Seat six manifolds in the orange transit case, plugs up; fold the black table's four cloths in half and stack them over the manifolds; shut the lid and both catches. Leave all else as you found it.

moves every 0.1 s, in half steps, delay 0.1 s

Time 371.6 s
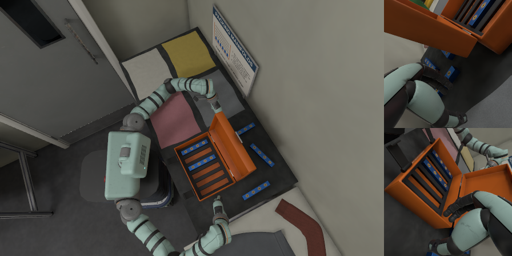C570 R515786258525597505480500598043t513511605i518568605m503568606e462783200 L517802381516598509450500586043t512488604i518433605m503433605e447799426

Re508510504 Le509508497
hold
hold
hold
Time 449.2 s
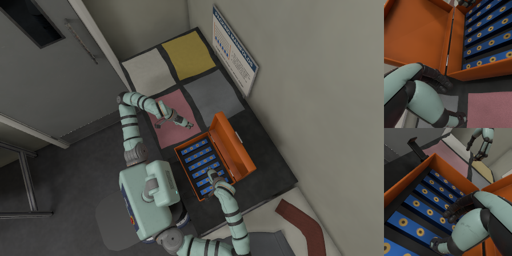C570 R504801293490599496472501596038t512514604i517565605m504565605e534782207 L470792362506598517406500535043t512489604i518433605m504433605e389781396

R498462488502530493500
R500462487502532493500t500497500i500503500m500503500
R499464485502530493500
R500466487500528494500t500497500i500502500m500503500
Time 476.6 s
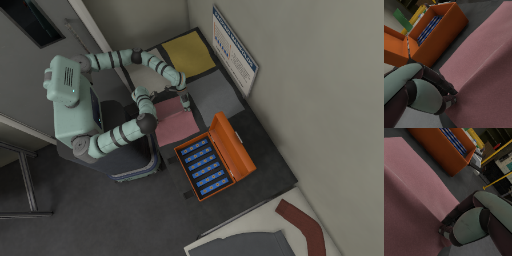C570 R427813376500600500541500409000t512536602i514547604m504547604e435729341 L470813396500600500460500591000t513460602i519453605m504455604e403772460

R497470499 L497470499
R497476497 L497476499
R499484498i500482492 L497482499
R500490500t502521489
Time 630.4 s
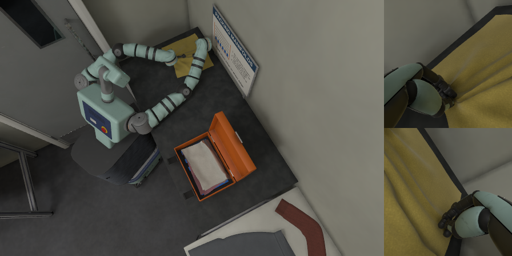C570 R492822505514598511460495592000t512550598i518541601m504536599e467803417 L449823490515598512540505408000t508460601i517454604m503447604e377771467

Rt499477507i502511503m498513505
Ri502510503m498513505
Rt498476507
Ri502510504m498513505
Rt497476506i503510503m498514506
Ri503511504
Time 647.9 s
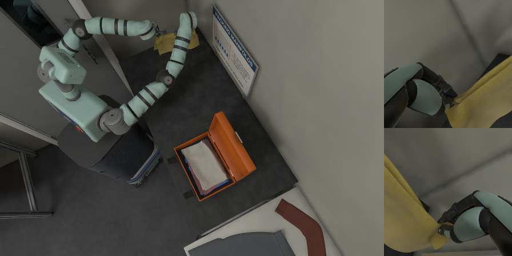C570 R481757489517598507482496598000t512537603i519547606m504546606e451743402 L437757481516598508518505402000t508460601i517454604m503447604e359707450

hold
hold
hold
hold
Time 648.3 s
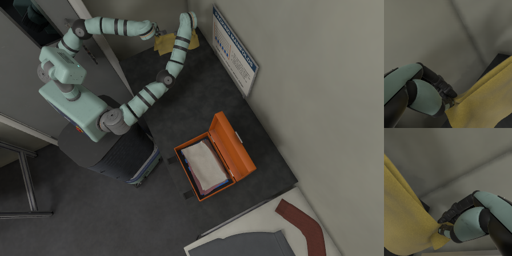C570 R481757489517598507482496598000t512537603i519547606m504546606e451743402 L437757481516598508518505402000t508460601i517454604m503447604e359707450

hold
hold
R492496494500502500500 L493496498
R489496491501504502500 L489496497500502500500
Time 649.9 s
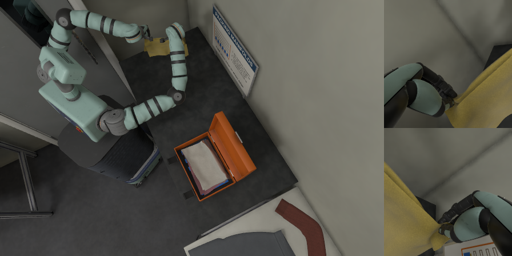C570 R467757474506599509506491599000t511538603i518546606m501544605e463754385 L422757477506599508494509401000t508460601i517454604m503447604e345696455

R473496477502510506500 L475496494502510506500
R477496480501508504500 L479496494501508504500
R483496487501506504500 L484496497501506504500
R491496491501504504500t505522489i498482492m503492496 L489496497
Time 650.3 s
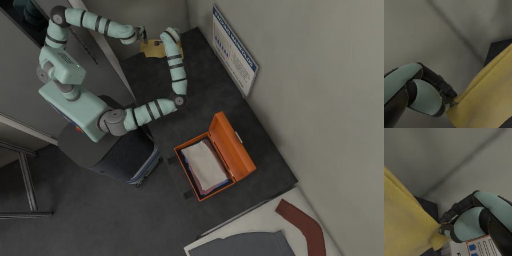C570 R461757469503599510514489598000t511538603i518546606m501544605e466754380 L417757475503599510486510401000t508460601i517454604m503447604e340693456

R494496494499502503500t504515493i499487494m502495497
Rt503510496i499490496m502496498
L497498499500502500500
hold
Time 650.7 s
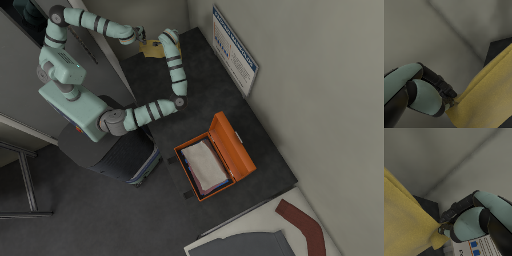C570 R460757467502599510516490598000t512537603i519546606m503545605e466754378 L416757475502599510485510402000t508460601i517454604m503447604e340692456

Rt502511496
hold
hold
hold
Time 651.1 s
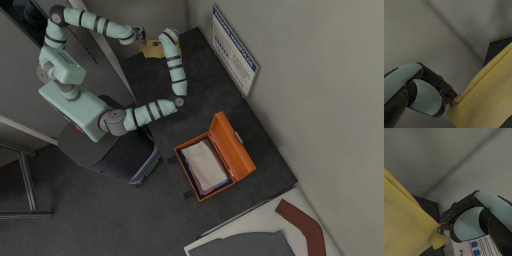C570 R460757468502599510516490598000t512537603i519546606m504545605e466754378 L416757475502599510484510402000t508460601i517454604m503447604e340692456

hold
hold
hold
hold
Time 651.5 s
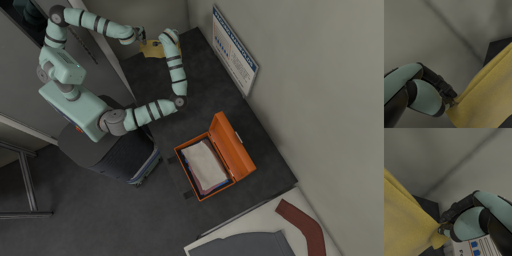C570 R460757468502599510516490598000t512537604i519547606m504545606e466754378 L416757475502599510484510402000t508460601i517454604m503447604e340692456

hold
B499499498
B493496489
B483490475
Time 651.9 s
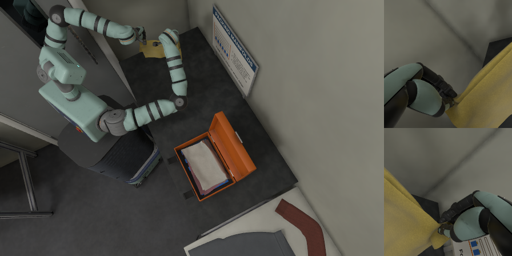C570 R461757467502599510517490598000t512537604i519547606m504545606e466754378 L417757474502599510483510402000t508460601i517454604m503447604e340692456

R497494491502500499500 B472484460
B463480447
B457477438
R497494491 B454474433
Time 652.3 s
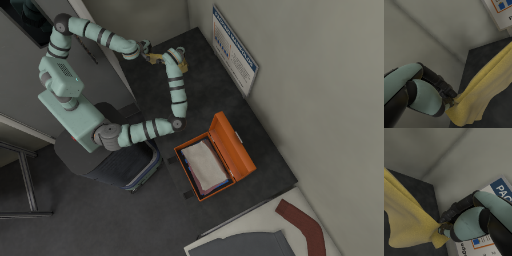C570 R470757434503599510530490595000t512537604i519547606m504545606e464754350 L427757447503599510470510405000t508460601i517454604m503447604e347692442

Lt508481490 B453474431
B454476434
B459478441
B467482451
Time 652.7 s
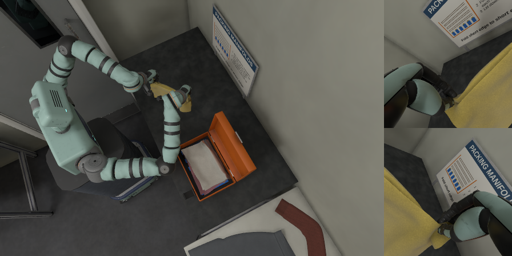C570 R476757382505599510549489587000t512537604i519547606m504545606e453754302 L437757404505599509452510413000t508460601i517454604m503447604e358692416

B476486464
B486492480
B496496490
B502492486
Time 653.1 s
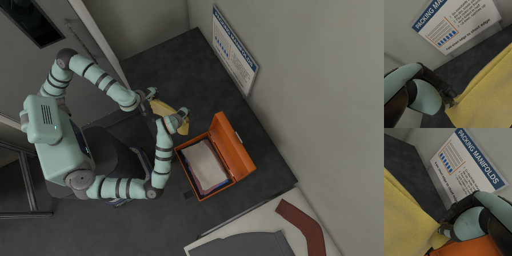C570 R474757358506599509557489582000t512537604i519547606m504545606e442754277 L438756384506599509444511418000t508460601i517454604m503447604e361693401

B505484472
B507476456
B508469444
B509464437
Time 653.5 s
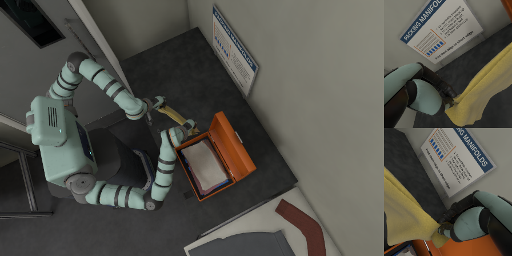C570 R483757338507599507565490575000t512537604i519547606m504545606e442754261 L449757368507600507435510424000t508460601i517455604m503447604e372693392

B509463434
Li500516492 B508465435
B508468442
B507474454
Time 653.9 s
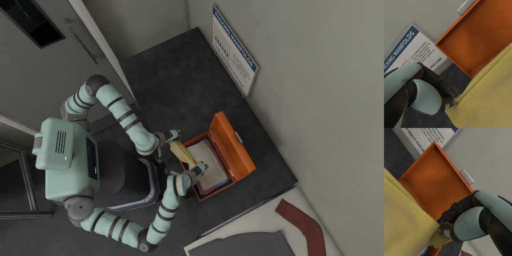C570 R494757291508599507578489561000t512537604i519547606m504545606e438754226 L466757327508599506422510439000t508460601i517455604m503447604e394692368

B505482467
Lt508481490 B502491483
hold
hold
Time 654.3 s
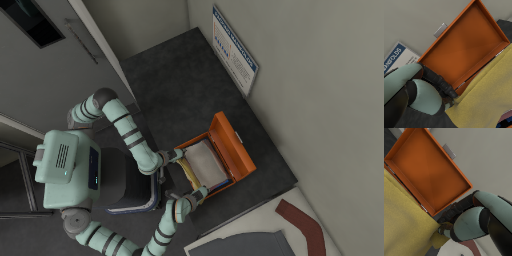C570 R495757272509599506583489554000t512537604i519547606m504545606e433754209 L470757310509599506417510445000t508460601i517456604m503447604e404692355

hold
hold
hold
hold
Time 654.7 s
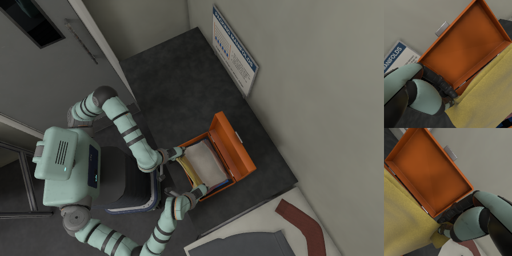C570 R494757274509599506583489555000t512537604i519547606m504545606e433754209 L470757311509599505417510445000t508460601i517456604m503447604e404692354

hold
hold
hold
hold
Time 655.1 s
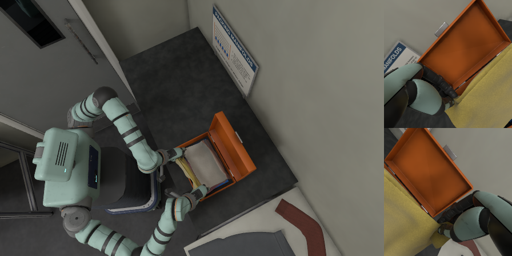C570 R494757274509599506583489555000t512537604i519547606m504545606e433754209 L470757311509599505417510445000t508460601i517456604m503447604e404692354

hold
hold
hold
hold
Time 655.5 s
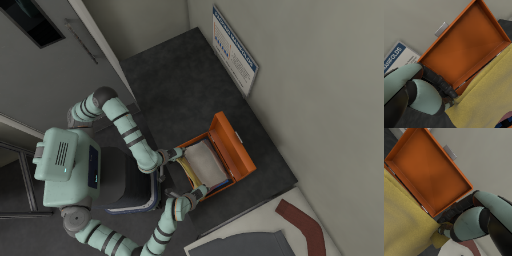C570 R494757273509599506583489555000t512537604i519547606m504545606e433754209 L470757311509599505417510445000t508460601i517456604m503447604e404692354

hold
hold
hold
hold
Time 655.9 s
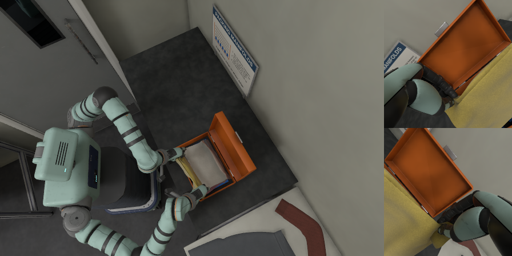C570 R494757273509599506583489555000t512537604i519547606m504545606e433754209 L470757311509599505417510445000t508460601i517456604m503447604e404692354

hold
hold
hold
hold
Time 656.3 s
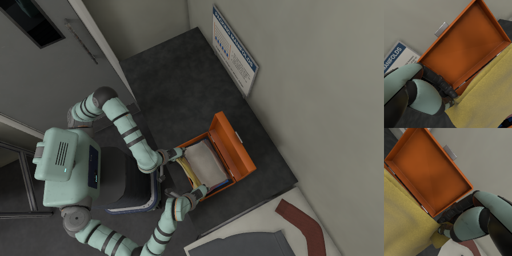C570 R494757273509599506583489555000t512537604i519547606m504545606e433754209 L470757311509599505417510445000t508460601i517456604m503447604e404692354

hold
hold
hold
hold
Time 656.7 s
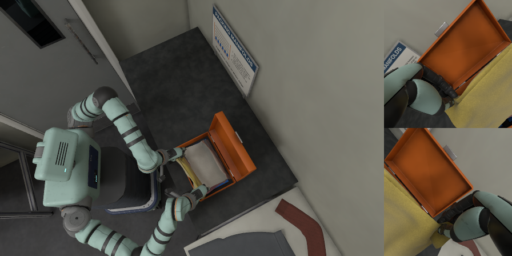C570 R494757273509599506583489555000t512537604i519547606m504545606e433754209 L470757311509599505417510445000t508460601i517456604m503447604e404692354

hold
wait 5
R497500503 L497500503
R497504505 L497504503
R500508506 L497508505
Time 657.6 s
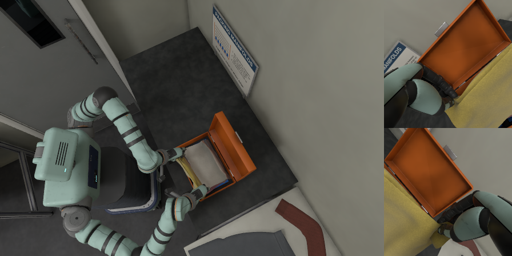C570 R494757274509599506583489555000t512537604i519547606m504545606e433754209 L470757311509599505417510445000t508460601i517456604m503447604e404692354

R500512506498498501500 L498512507500498500500
R501518508 L499516509
R501522510500498500500 L499520509499498503500
R501522510500498500500 L497520509
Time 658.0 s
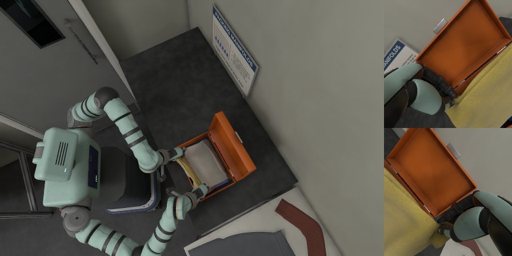C570 R495761275508600505583490555000t512537604i519547606m504545606e433756209 L470760312509599506417510445000t508460601i517456604m503447604e405694355

R501520510498498501500 L499520509498498501500
R501518510 L501518508
R503518509 L501516508500498500500
R505516509501500502500 L503514509500500500500
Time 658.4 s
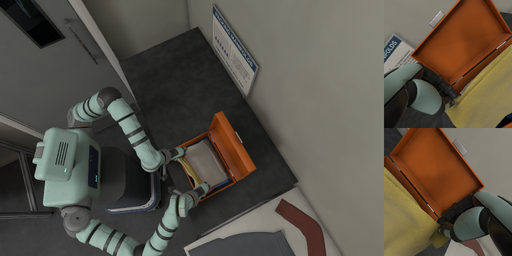C570 R496766277508600505582491557000t512537604i519547606m504545606e433759210 L470765313507600505418509443000t508460601i517456604m503447604e407696356

R504514507 L508512510
R503512509498502501500 L508512510499502503500
R505512509 L508512510
R505512509500502500500 L508512510500502500500
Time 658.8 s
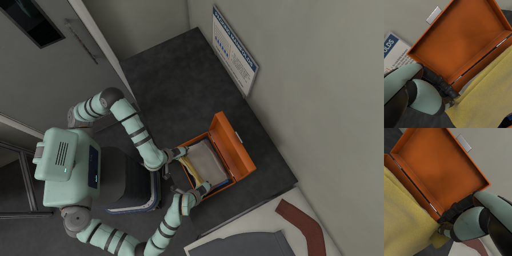C570 R497770278507600504582492556000t512537604i519547606m504545606e434761212 L472769315506600504418508444000t508460601i517456604m503447604e409698356

R504512507500502500500 L506510511
R504510505 L505508509498502501500
R502506506498502501500 L504508507
R500504506 L502506506
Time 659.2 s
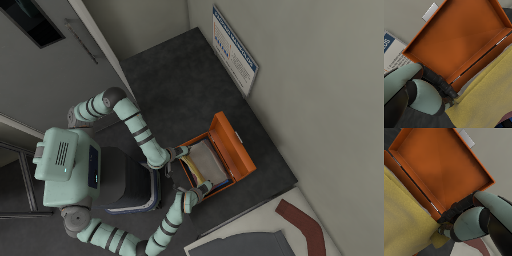C570 R499774279506600504583492555000t512537604i519547606m504545606e434763214 L474772317506600504417507445000t508460601i517456604m503447604e411700358

R499502504 L501502504
L499498503
hold
hold
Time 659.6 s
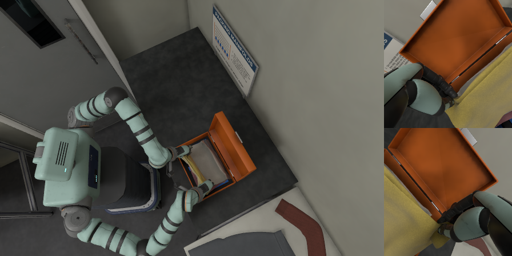C570 R500775280506600503583493555000t512537604i519547606m504545606e434763214 L475773317506600504417507445000t508460601i517456604m503447604e411700358

hold
hold
hold
hold
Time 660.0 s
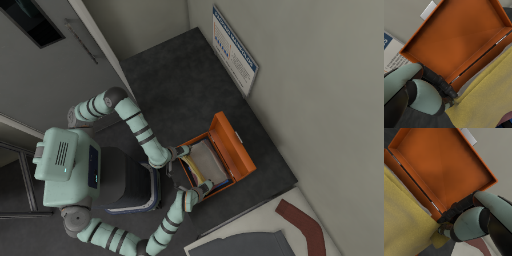C570 R500775280506600503583493555000t512537604i519547606m504545606e434763214 L475773317506600504417507445000t508460601i517456604m503447604e411700358

hold
hold
L497498503500502500500
R497498503500502500500 L497500505
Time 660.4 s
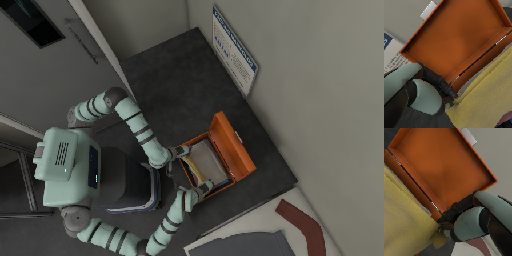C570 R500775280506600503583493555000t512537604i519547606m504545606e434763214 L475773317506600504417507445000t508460601i517456604m503447604e411700358

R496500506500504500500 L498502507500504500500
R494502506501504502500 L499502511
R492504509499504503500 L498502513499504503500
R491502509498504501500 L496502514499506503500
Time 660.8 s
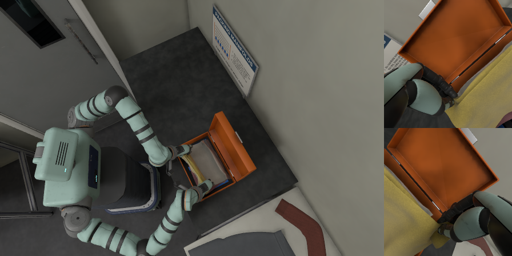C570 R499776281505600503585494553000t512537604i519547606m504545606e434763215 L475774319505600504415506447000t508460601i517456604m503447604e412701360

R489500512500504500500 L495502516
R487498513500504500500 L493502517500504500500
R487498513500504500500 L493500517500506500500
R488498515500504500500 L493500517
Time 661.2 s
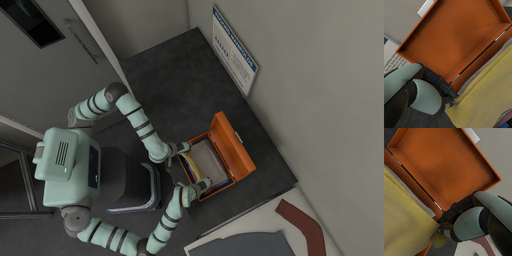C570 R497777283505600503587494550000t512537604i519547606m504545606e435763215 L475775322505600503413506451000t508460601i517456604m503447604e411701363

R488498515500504500500 L493500517500502500500
R489498512 L494502515500504500500
R492502509500502500500 L496504512
R494504506501502502500 L497506509
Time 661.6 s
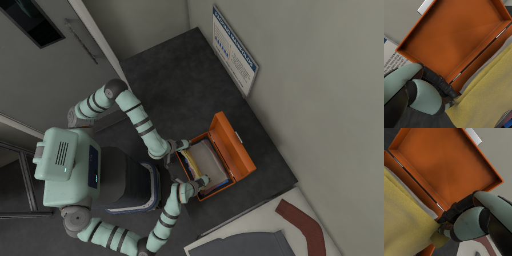C570 R495777286505600503588494548000t512537604i519547606m504545606e435763216 L474776325505600503412505453000t508460601i517456604m503447604e411700367

R496506506 L497510505499500503500
R499508504498500501500 L499512504
R499508503498500501500 L499510504
R499504503 L499506503
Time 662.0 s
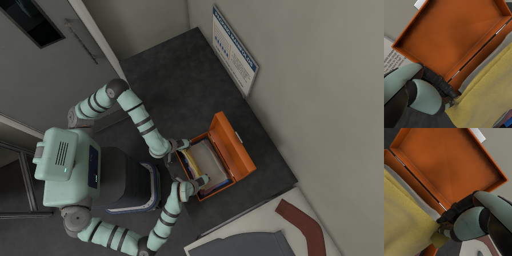C570 R495779287504600502588496547000t512537604i519547606m504545606e435764217 L474779326504600502412504453000t508460601i517456604m503447604e411702368

R498502501 L496504501
R498500501 L496502501498500501500
hold
hold
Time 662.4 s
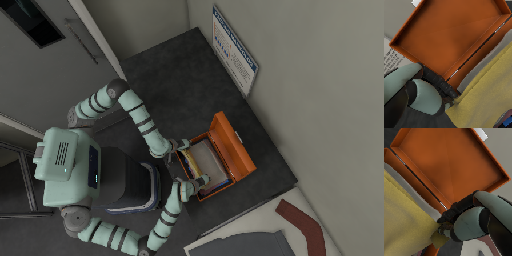C570 R495780287504600502588496547000t512537604i519547606m504545606e435765217 L474781326503600502412504453000t508460601i517456604m503447604e412702368

hold
hold
hold
R497496499 L498496501
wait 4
L496498499
R496498501498498501500 L495498497500498500500
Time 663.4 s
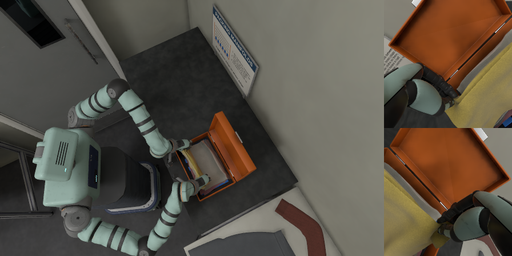C570 R495780287504600502588496547000t512537604i519547606m504545606e435765217 L474780326503600502412503453000t508460601i517456604m503447604e412702368

R497498499499496503500 L493498498500496500500
R497498499501494502500 L491500497500494500500
R498500501500494500500 L490502495500494500500
R498502501500494500500 L490504495502494499500
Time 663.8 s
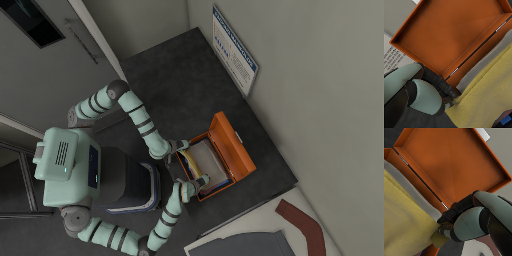C570 R495781286502600502586497550000t512537604i519547606m504545606e435765217 L473781325503600502414503450000t508460601i517456604m503447604e412702367

R496502501500494500500 L491506497
R496504501 L493508498500496500500
R498506501 L496510499
R499506503 L496510501
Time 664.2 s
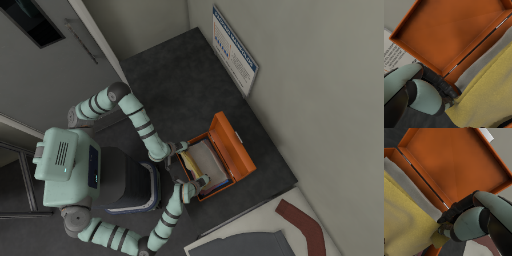C570 R495782286502600502585497553000t512537604i519547606m504545606e435766217 L472783324503600502415504447000t508460601i517456604m503447604e413703365

R497506505 L497508505
R496504508 L498506507
R495502510 L495502510
R494500513 L494502515500502500500
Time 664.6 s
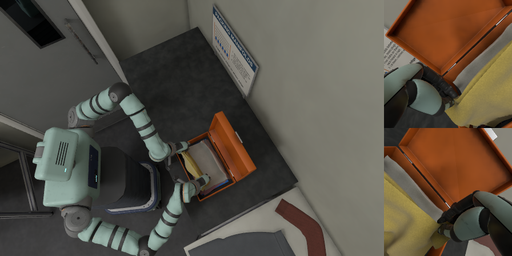C570 R495784287502600502585497553000t512537604i519547606m504545606e435767218 L472785325503600502415504447000t508460601i517456604m503447604e414704365

R494498513 L494500515
R494500513 L495500516
R492500513500502500500 L497500516
R492500513 L496500514500502500500
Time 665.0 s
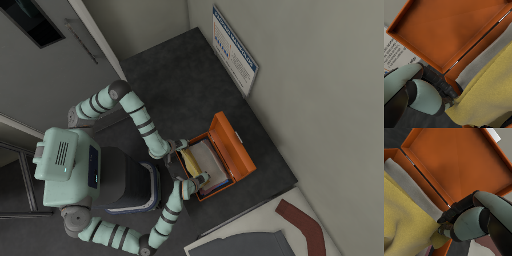C570 R495785290502600502585497553000t512537604i519547606m504545606e435767219 L471786328503600502415504448000t508460601i517456604m503447604e413704368

R494498513 L494500513
R495498510 L495500510
R496498506 L496498508
R497498503
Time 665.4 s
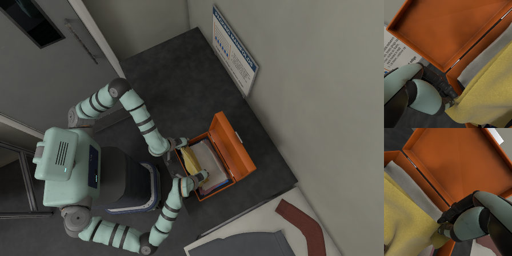C570 R494785293502600502585497552000t512537604i519547606m504545606e436768221 L471787331503600502414504448000t508460601i517456604m503447604e413704370

L496498501
hold
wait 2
R498494501499502498500 L499492503
R498488501 L501488502
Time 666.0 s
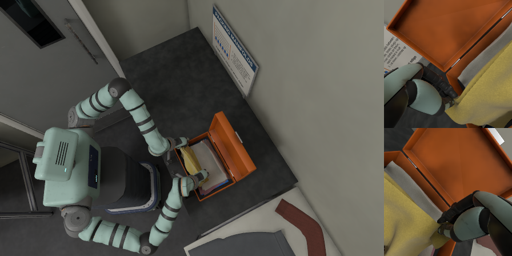C570 R494785293502600502585497552000t512537604i519547606m504545606e436768221 L471787331503600502414504448000t508460601i517456604m503447604e413704370

R499482498 L502482499499502498500
R501476497502502499500 L502474499
R502470499501502497500 L504468501
R502468499501502497500 L506464500501502497500
